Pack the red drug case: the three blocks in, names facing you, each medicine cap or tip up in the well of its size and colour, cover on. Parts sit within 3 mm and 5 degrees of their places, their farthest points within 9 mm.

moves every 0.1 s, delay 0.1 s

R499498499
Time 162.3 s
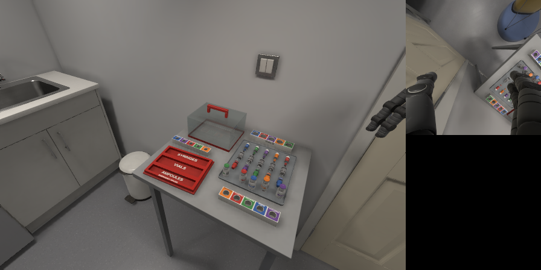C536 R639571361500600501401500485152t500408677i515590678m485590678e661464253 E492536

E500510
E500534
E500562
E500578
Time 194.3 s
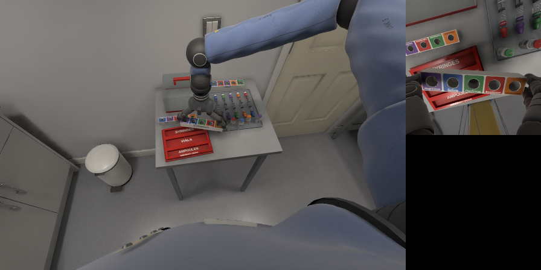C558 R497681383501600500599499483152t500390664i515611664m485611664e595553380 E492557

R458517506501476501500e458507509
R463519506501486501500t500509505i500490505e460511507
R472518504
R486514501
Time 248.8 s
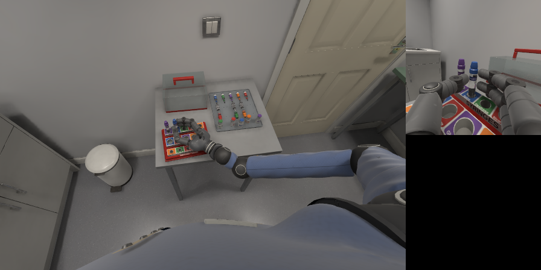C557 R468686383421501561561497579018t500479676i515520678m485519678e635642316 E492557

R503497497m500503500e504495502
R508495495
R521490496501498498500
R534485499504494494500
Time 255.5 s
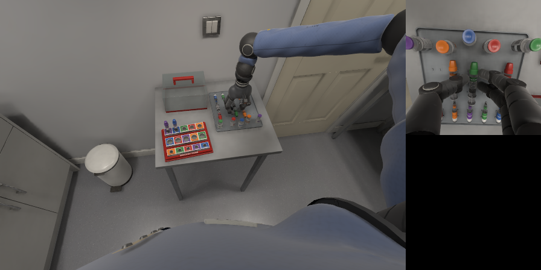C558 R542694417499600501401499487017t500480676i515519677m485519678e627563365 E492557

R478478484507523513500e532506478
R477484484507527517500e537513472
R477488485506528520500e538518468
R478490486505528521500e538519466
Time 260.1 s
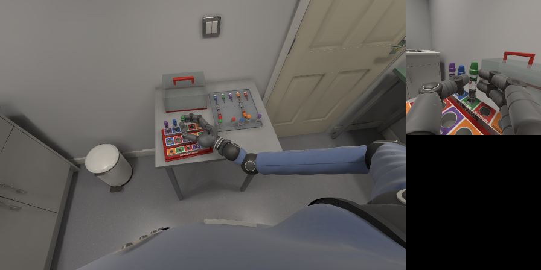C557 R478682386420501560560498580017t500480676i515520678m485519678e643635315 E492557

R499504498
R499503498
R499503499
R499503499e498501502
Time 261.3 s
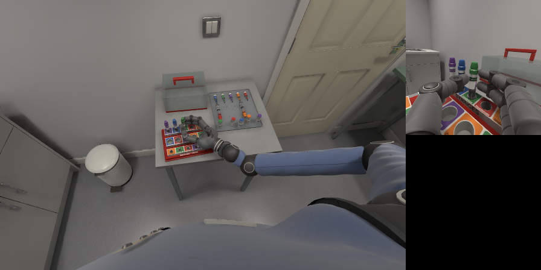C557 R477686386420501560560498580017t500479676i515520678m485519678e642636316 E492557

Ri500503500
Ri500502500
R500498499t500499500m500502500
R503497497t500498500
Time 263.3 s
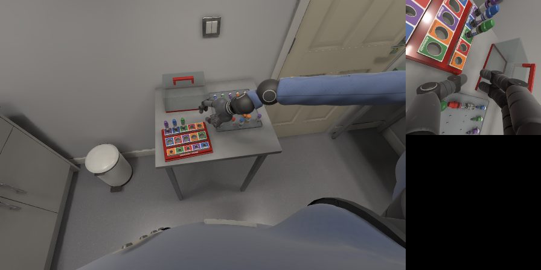C557 R503682399449576539454437562025t500476676i515523678m485523678e652585341 E492557

R512499513499474472500e464467541
R512500513498473474500e461469539
R512501514496473475500e456472538
R512502513495472476500e454473536
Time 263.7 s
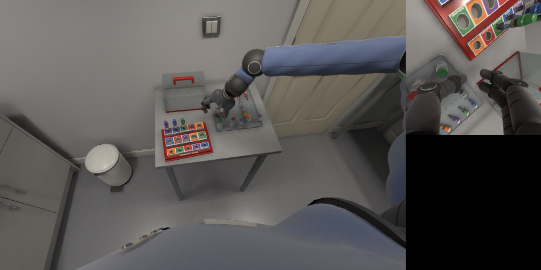C558 R509683404466590525419458540025t500476676i515523678m485523678e639571357 E492557

R511503513493471478500e449475535
R512504514492472480500
R513507515491474483500
R513513512493482488500
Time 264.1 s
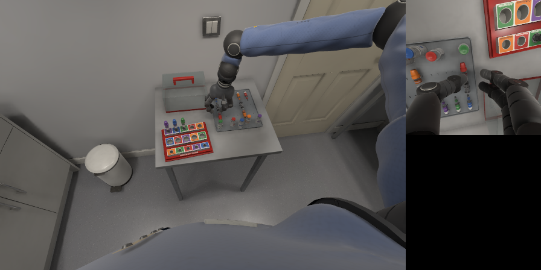C558 R516684410489599508401488503025t500476676i515523678m485523678e621561369 E492557

R510517509496490493500
R506515504
R501508500
R499504499
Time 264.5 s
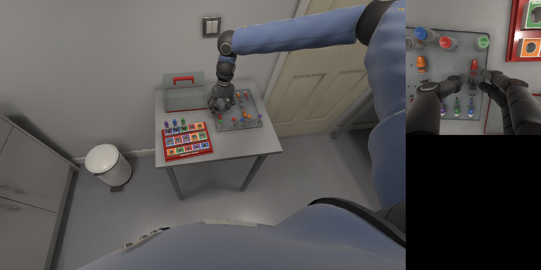C558 R521691414499600500401499485025t500476676i515523678m485523678e612561374 E492557

R498502499
hold
hold
hold
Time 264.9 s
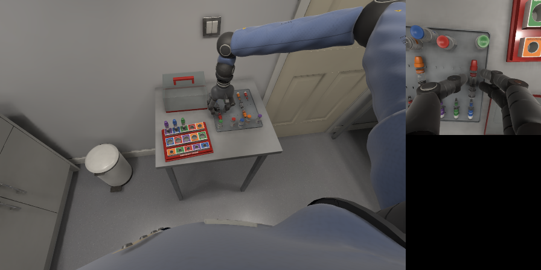C558 R521692414500600500401500486025t500476676i515523678m485523678e611562374 E492557

R499499498
R498501498
R498503498499500499500
R498504499
R498504499
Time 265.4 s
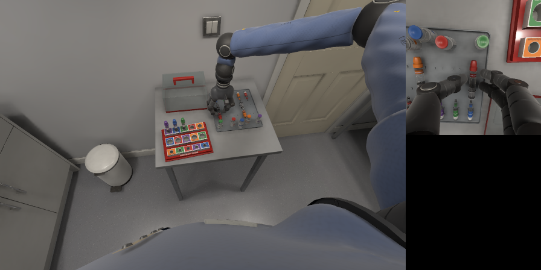C558 R521693414500600500401500486025t500476676i515523678m485523678e610562374 E492557

R499505499
R500505498t500502500i500498500m500498500
R500505498m500499500
R499504499t500501500
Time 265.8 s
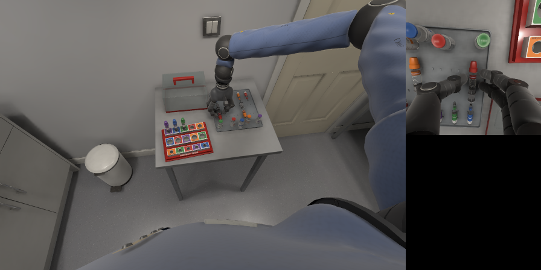C558 R521696414500600499401500486024t500476676i515523678m485522678e609564374 E492557

R499504499t500501500i500499500m500499500e497503501
R499504499i500499500e499503500
R499502499t500502500i500499500e499503500
Rt500503499i500497499m500498499e500500500
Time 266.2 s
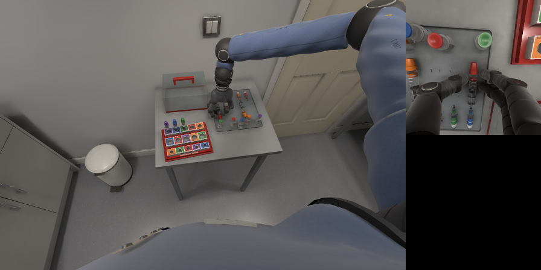C558 R521698414500600499401500486021t500478676i515521678m485521678e609565375 E492557

Rt500503499
hold
Rm500499500
hold
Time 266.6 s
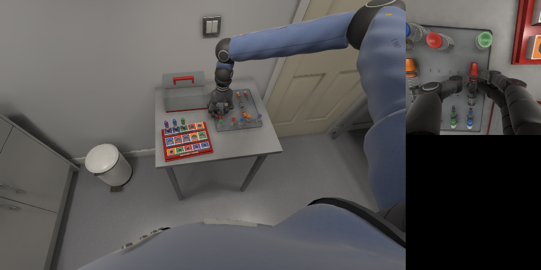C558 R521698414500600499401500486018t500479676i515520677m485520677e609564375 E492557

hold
hold
hold
hold
Rm500499500
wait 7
R499495499
R499489499501501501500
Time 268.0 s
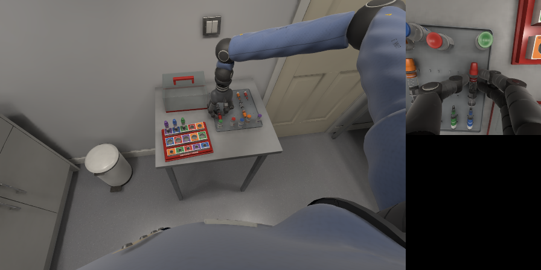C558 R521698414500600499401500486017t500479676i515520677m485520677e609564375 E492557

R497479497503506503500
R496472494505513506500
R493474491507520512500t500502500i500498500m500499500
R491482488507526516500
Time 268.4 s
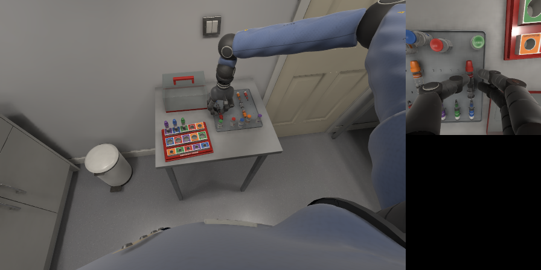C558 R520693413497600502400497492016t500481675i515519677m485519677e615562372 E492557

R492490489506524515500t500502501i500497501m500497501e541513475
R495495494503512509500t500502501i500497501m500497501
Rt500503501i500496501m500496501
Rt500504500i500495500m500495500
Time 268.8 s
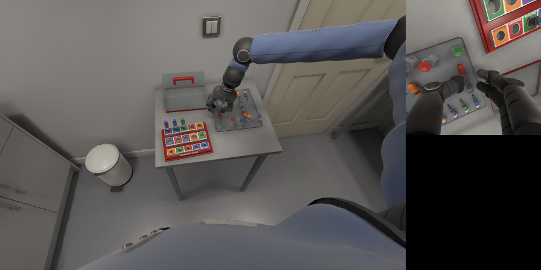C557 R516686410480597515405477523011t500483676i515516678m485517678e629566364 E492557

R499499499500500500500t500505500i500495500m500494500
Rt500505500i500494500m500494500
Rt500504500i500495500m500494500
Rt500501499i500499499m500498499
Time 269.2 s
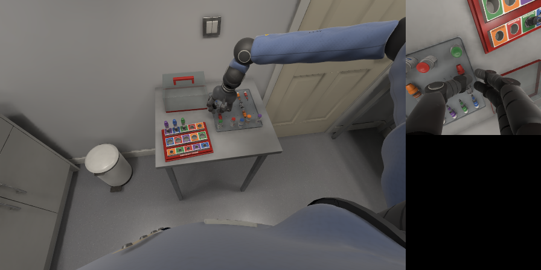C558 R516686410480597515406477523001t500487676i515511678m485512678e630566364 E492557

R499499499t500504498i500496498m500496498
Rt500503499i500498499m500498499
Rt500497500i500503500m500503500
Rt500489501i500512501m500511501
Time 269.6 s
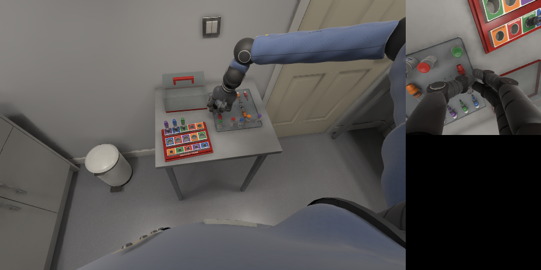C558 R516686410480597515406476523000t500492675i515507677m485507677e630566364 E492557

Rt500485501i500515501m500515501
hold
hold
hold
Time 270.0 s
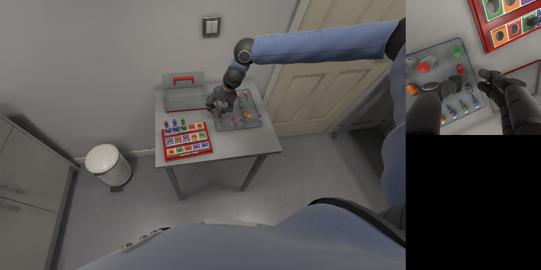C558 R516686410480597515406476523021t500477676i515521678m485521678e630566364 E492557

hold
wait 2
R500495499
R502492500499498498500
R507495505496492492500
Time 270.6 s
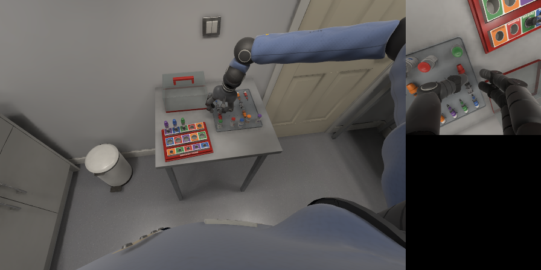C558 R516686410480597515405477523023t500476676i515522678m485522678e630566364 E492557

R511502510494486487500
R508509510492484485500
R505513506492486486500
R502511501495491491500
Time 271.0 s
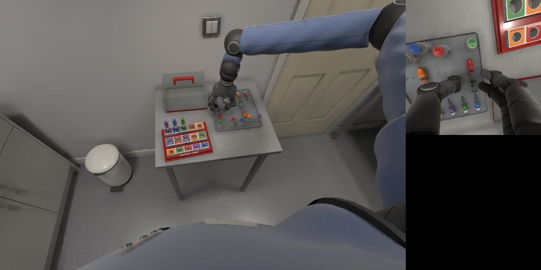C558 R520687413492600505401492508023t500476676i515522678m485522678e619562370 E492557

R500507499
R500503498
R500501498
R499500499
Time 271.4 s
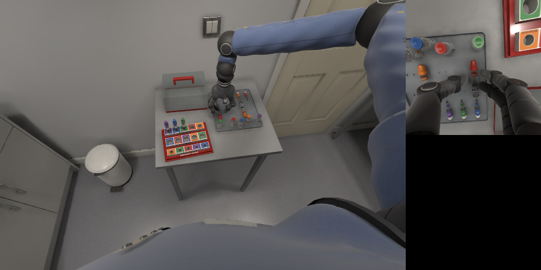C558 R522691413500600500400500500023t500476676i515522678m485522678e613562373 E492557

hold
hold
hold
R499499499500499500500
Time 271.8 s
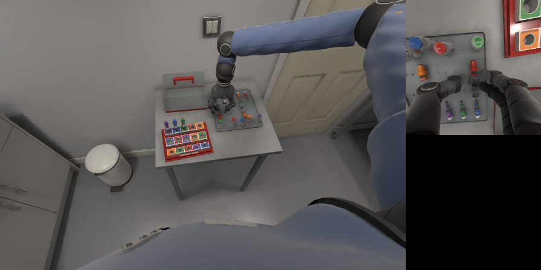C558 R521692414500600500400500500023t500476676i515522678m485522678e612563373 E492557

R498500499500495500500
R497502500500491500500e494497503
R497503500500491500500
R497503500500493500500
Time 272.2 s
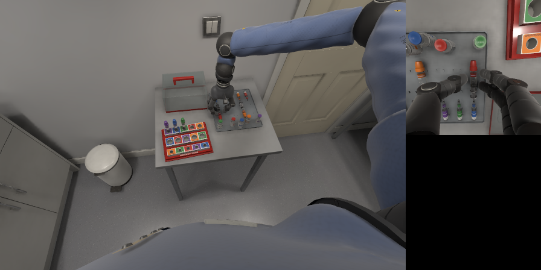C558 R521692414500600500400500491023t500476676i515522678m485522678e611562374 E492557

R498504499500496500500
R499504499
R499504499
R499504499t500502500i500498500m500498500
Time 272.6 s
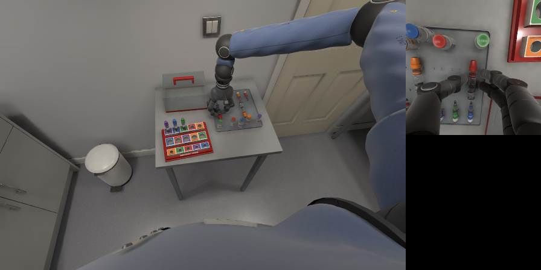C558 R520695414500600500401500486023t500476676i515522678m485522678e610562374 E492557

R499505499t500502499i500497499m500497499
R499505498t500501500i500499500m500499500
R499505498
R499504499t500500501
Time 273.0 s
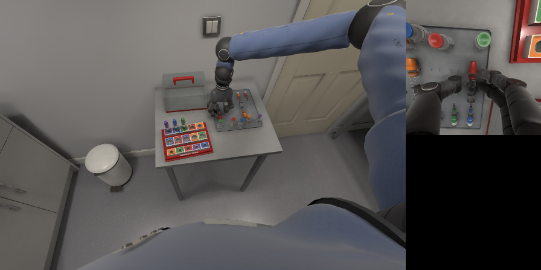C558 R520697414500600500401500486020t500478676i515521678m485521678e609564374 E492557

hold
hold
R499499499t500503500i500497500m500496500
Rt500505500i500495500m500495500
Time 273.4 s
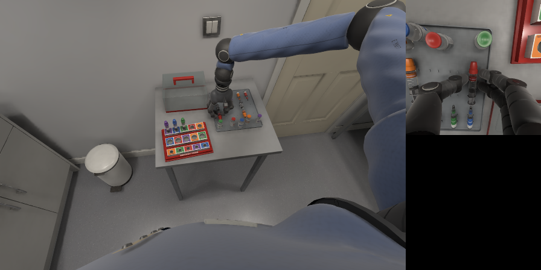C558 R520698414500600500401500486020t500478677i515521678m485521678e609565375 E492557

Rt500505500i500495500m500495500
Rt500501500i500499500m500499500
Rt500504498i500498498m500497498
Rt500505497i500497498m500496498
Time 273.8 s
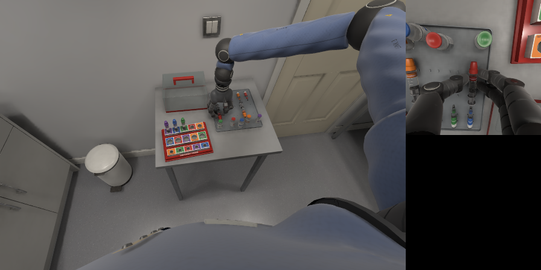C558 R520698414500600500401500486017t500479677i515518679m485518679e609565375 E492557

Rt500506498i500496499
Rm500496499
hold
hold
R499495499
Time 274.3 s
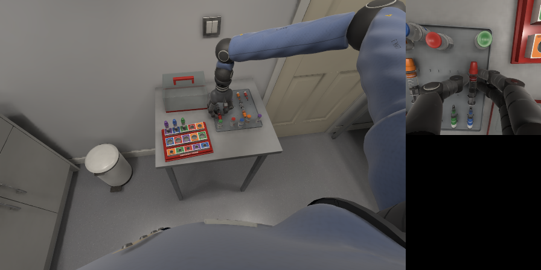C558 R520698414500600500401500486016t500480677i515518678m485518678e609565375 E492557

R499490498500501500500
R496481495502506503500
R492474491504512507500
R491476488507520511500
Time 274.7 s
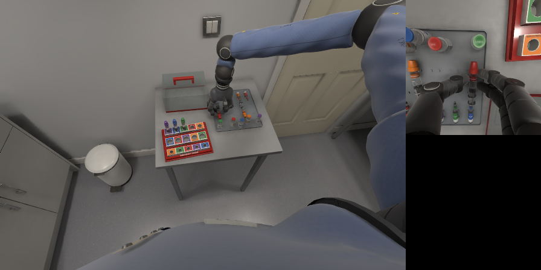C558 R519693413497600502400497492016t500480677i515518678m485518678e612563373 E492557

R490482487508526516500e546511474
R490487487507529519500e550516469
R491487488506529521500e550519465
R490489487504529523500e548523462
